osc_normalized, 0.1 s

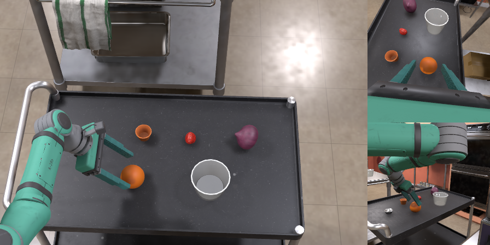R 325 -482 924, 19 -57 -80, -95 -32 0, 86. Camera -326 -907 2449, 48 19 -86, 36 -93 0

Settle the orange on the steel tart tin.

[0.004, -0.022, -0.068, 0.000, 0.002, 0.008, -0.30]
